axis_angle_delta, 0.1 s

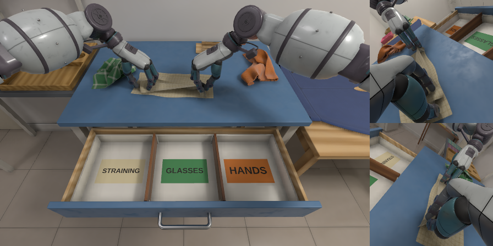R 772 -74 162, 1 -1 -100, 11 99 0, 0, tips 20 52 151, 30 67 154, 6 63 152. L 814 171 141, 0 0 -100, 11 99 0, 31, tips 21 -33 153, 29 -85 155, 6 -84 154. Base. Head 0 50. Camera 231 0 598, 64 0 -77, 0 -100 0

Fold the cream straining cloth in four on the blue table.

right position: 0.0 0.0 0.0; thumb: 0.3 1.1 -0.4; index: 0.0 -1.1 -0.4; middle: 0.0 0.0 0.0
left position: 0.0 0.1 2.1; rotation: 0.00 0.00 1.00 0.5; gripper: 4.4; thumb: 0.0 0.8 0.0; index: 0.0 -0.6 -0.1; middle: 0.0 -0.8 0.0
base: 0.0 0.0 0.0
head: 0.0 -0.1
